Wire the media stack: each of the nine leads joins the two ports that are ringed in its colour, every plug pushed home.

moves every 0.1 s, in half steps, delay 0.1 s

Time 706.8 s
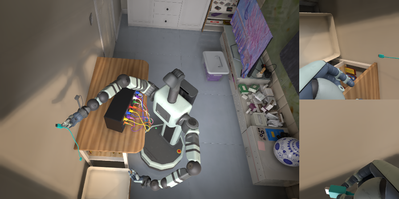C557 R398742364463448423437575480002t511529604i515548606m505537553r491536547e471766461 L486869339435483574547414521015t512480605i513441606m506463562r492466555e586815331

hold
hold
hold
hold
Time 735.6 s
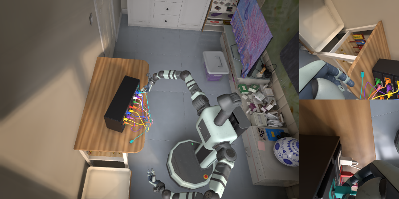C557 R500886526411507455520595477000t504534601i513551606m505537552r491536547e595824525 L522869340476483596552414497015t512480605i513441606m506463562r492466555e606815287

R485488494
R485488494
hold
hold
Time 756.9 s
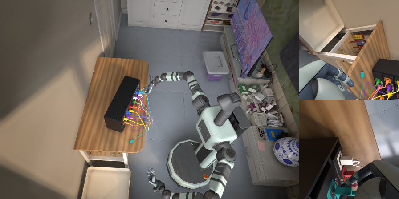C557 R500886525405504469513595471000t507530603i515548606m505537553r491536547e602827526 L521869340476483596552414497015t512480605i513441606m506463562r492466555e606815287

R491490501486504497500
R489490500489502500500
R489490500502500501500
R488490502513500501500
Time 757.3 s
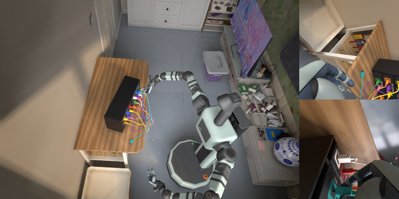C557 R500886525405504470515592465000t507531603i515548606m505537553r491536547e601827526 L522869340476483596552414497015t512480605i513441606m506463562r492466555e606815287

R488490502507500503500
R489492500499500504500
hold
R489490500
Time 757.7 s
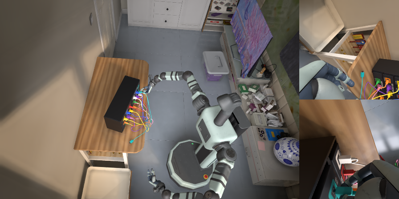C557 R500886526405505470515593468000t507531603i515549606m505537553r491536547e601827526 L522869340476483596552414497015t512480605i513441606m506463562r492466555e606815287

R489490500
hold
Rt508519493i503477489
R490492498t508520492i503475488
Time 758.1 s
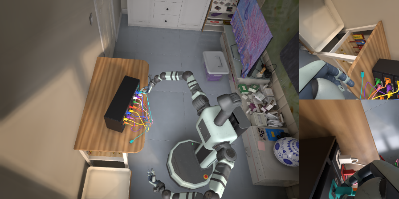C557 R500886526405505470516593468000t507531603i515549606m505537553r491536547e601827526 L522869340476483596552414497015t512480605i513441606m506463562r492466555e606815287

R488492497499500504500t508521492
R488492497496500505500
R488492497496500505500
R487490499501502503500
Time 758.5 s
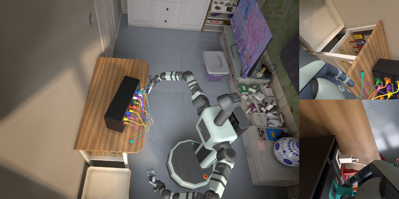C557 R499886525405504470515593466000t506531603i513549606m505537553r491536547e600827526 L522869340476483596552414497015t512480605i513441606m506463562r492466555e606815287

R487488499506502500500
R485488500501500503500
R485490500493500506500
R485490500496500505500
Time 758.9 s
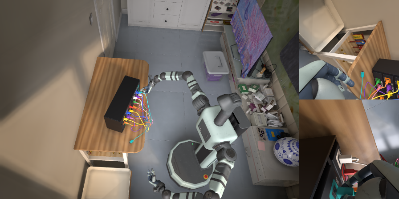C557 R499886526405504470515593466000t505532603i513549606m505537553r491536547e600827526 L522869340476483596552414497015t512480605i513441606m506463562r492466555e606815287

R486488498503500503500
hold
hold
hold
R490490498t509518493i504476489
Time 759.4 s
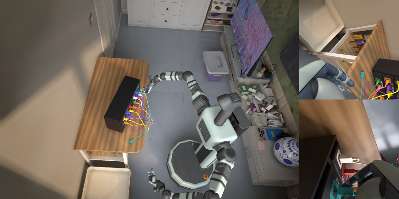C557 R499886526405504470515593466000t505532603i513549606m505537553r491536547e600827526 L522869340476483596552414497015t512480605i513441606m506463562r492466555e606815287

R493492497505500504500t509516495i503479491
R495492496507500505500t509514496i503481492
R500494496506500507500t509512497i502483493
R500496496508500507500t508511497
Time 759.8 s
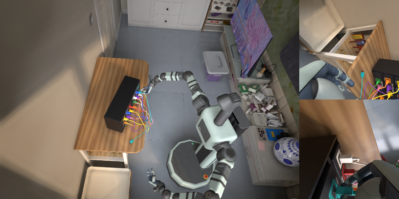C557 R499886525405503470513594468000t506531603i515549606m505537553r491536547e601827526 L521869340476483596552414497015t512480605i513441606m506463562r492466555e606815287

R500496496509500506500t507511497i500484494
Rt506511497i499485495
Ri500486495
Rt506512497
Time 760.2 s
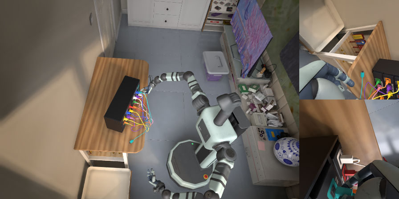C557 R499886525405502470511595472001t507529604i513548606m505537553r491536547e603828526 L521869340476483596552414497015t512480605i513441606m506463562r492466555e606815287

Rt506512497
hold
Rt506511497
hold
Ri500487495
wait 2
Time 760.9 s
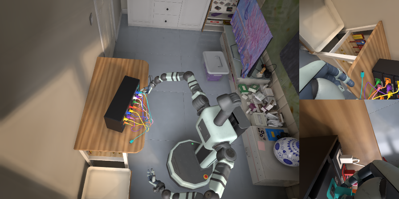C557 R499886525405502470511595472001t508529604i514548606m505537553r491536547e603828526 L521869340476483596552414497015t512480605i513441606m506463562r492466555e606815287

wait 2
Rt505510498i502490497
Rt502504499i501496499
Rt500499500i500501500
hold
R501496498t500499500i499501500
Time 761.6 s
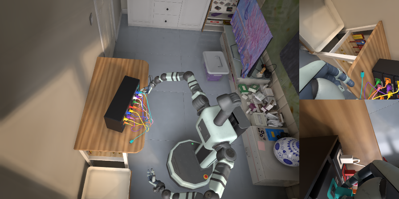C557 R499886525405502470511595472004t507527604i514549606m505537553r491536547e603828526 L521869340476483596552414497015t512480605i513441606m506463562r492466555e606815287

Rt500499500
Rt500497500i499502500
Rt502494500i500507499m500500502r500499502
Rt503494500i499509498m500498503r500499504
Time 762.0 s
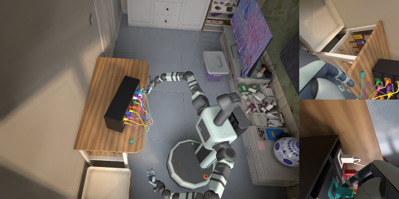C557 R499886525405502470511595472006t507525604i513551607m505537553r491536547e603828526 L521869340476483596552414497015t512480605i513441606m506463562r492466555e606815287

Rt504497500i500507498m500499506r501499504
Ri500502500m500500503r501499505
Rt502501500m500500505r500499505
Rt502501500r500499504
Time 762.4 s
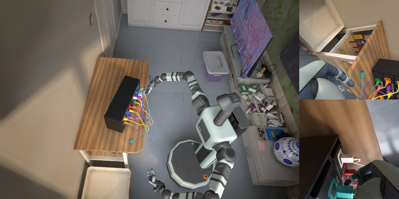C557 R499886525405502470511595472014t511521605i513558605m506536558r492534552e603828526 L521869340476483596552414497015t512480605i513441606m506463562r492466555e606815287

hold
Rm500500502r500500501
R511496494
R522494489m500501501
R527492487
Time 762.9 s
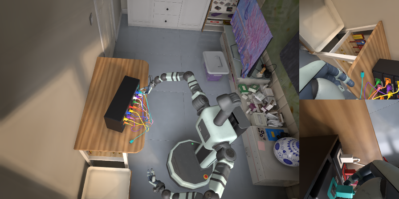C557 R500886524405502470510595472012t513522605i513557606m506536562r492534555e604828526 L521869340476483596552414497015t512480605i513441606m506463562r492466555e606815287

R527492487
R519494490
hold
hold
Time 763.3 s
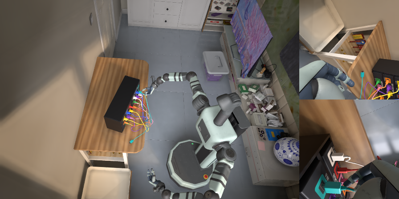C557 R505885522405502470511595472013t513522605i513557606m506537562r491534555e610829527 L521869340476483596552414497015t512480605i513441606m506463562r492466555e606815287

hold
hold
R501502498524494510500t500503500i500495500
R500506500549488518500t500505500i500494500
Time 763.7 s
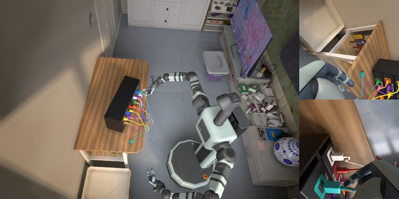C557 R504885522405502470511595472013t513522605i513557606m506537562r491534555e610829527 L521869340476483596552414497015t512480605i513441606m506463562r492466555e606815287

R500506500545490516500i500493500
R501502498530494510500t500505500i501493500
R503500499517496507500t500505500i501493500
R503498499506498502500i501493499
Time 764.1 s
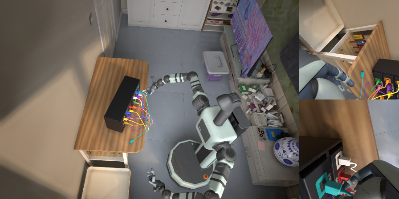C557 R504886522407502464501600504003t513527605i513550606m506537562r491534555e612829527 L521869340476483596552414497015t512480605i513441606m506463562r492466555e606815287

Rt500505500i501493499
Rt500505500
Rt500503499
R500498500t501508497i502490496m500500499r500500499
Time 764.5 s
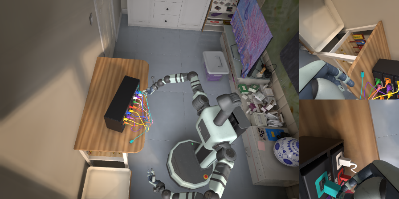C557 R504886522407502463500600505000t513530605i514546606m506537562r491534555e612829527 L521869340476483596552414497015t512480605i513441606m506463562r492466555e606815287

Rt501511496i502487495m500500497r500500497
Rt501510497i502489496
Rm500500497
Rm500500497r500501498
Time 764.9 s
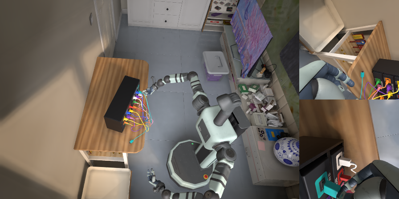C557 R504887522407502463500600505000t513531605i514544606m506537559r491534552e612829527 L521869340476483596552414497015t512480605i513441606m506463562r492466555e606815287

R499496502
R498498510499494502500
R499498519499490504500
R493494517500492504500
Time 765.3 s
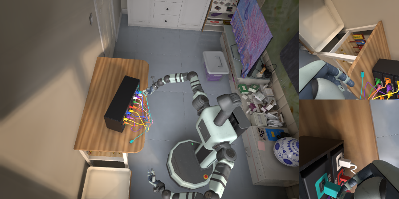C557 R505887524408501460499600504000t512532604i514545606m506537557r491535551e611829527 L522869340476483596552414497015t512480605i513441606m506463562r492466555e606815287

R490492509
R486492503
R484490502
R482488501
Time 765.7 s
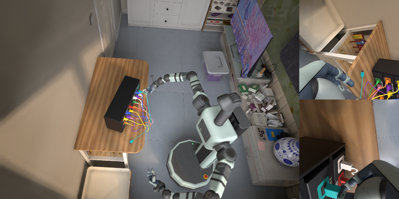C557 R505887525409501458499600504000t511532604i514545606m506537557r491535551e610828527 L522869340476483596552414497015t512480605i513441606m506463562r492466555e606815287

R480488501
hold
hold
R480488496
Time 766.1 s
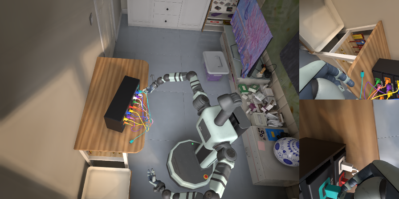C557 R504887526409501459500600504000t511532604i514545606m506537557r491535551e609828527 L522869340476483596552414497015t512480605i513441606m506463562r492466555e606815287

hold
hold
R477488488
R475488481
R474488483
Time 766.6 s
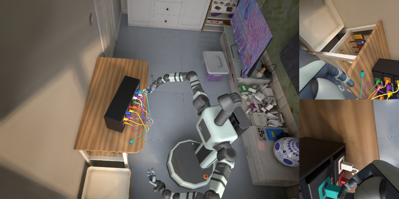C557 R504887524409502458500600504000t511532604i514545606m506537557r491535551e609828527 L522869340476483596552414497015t512480605i513441606m506463562r492466555e606815287

hold
R477486497
hold
hold
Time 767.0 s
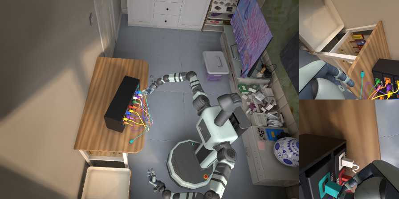C557 R503886523409502458500600504000t512533604i514545606m506537557r491535551e608828527 L522869339476483596552414497015t512480605i513441606m506463562r492466555e606815287

R481490499
hold
hold
R479492498
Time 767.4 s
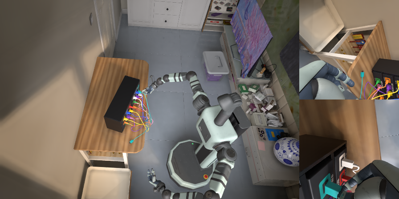C557 R503886524409501458500600504000t512533604i514545606m506537557r491535551e608828527 L522869340476483596552414497015t512480605i513441606m506463562r492466555e606815287

R479494498
R479494498
hold
R480490501
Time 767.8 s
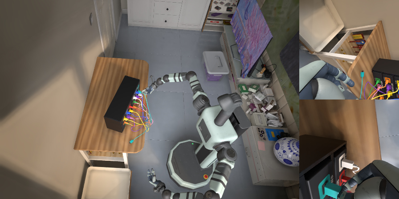C557 R503887524409501458499600504000t511532604i514544606m506537557r491535551e608828527 L522869340476483596552415497015t512480605i513441606m506463562r492466555e606815287

R481488503
R483486506
R483484506
R483486504
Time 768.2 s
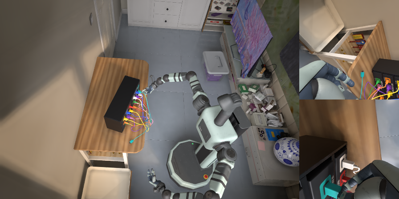C557 R503886525409501458499600504000t512532604i514544606m506537557r491535551e608828527 L522869340476483596552414497015t512480605i513441606m506463562r492466555e606815287

hold
R483492500
R482494497
R483494495
hold
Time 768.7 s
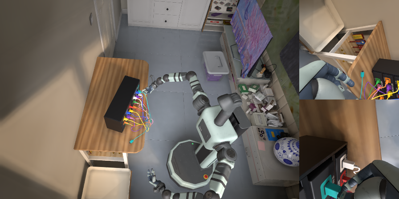C557 R503886525409501458499600504000t512532604i514544606m506537557r491535551e608828527 L522869340476483596552414497015t512480605i513441606m506463562r492466555e606815287

hold
R482492497
hold
R486494497
R491496496
R495498496
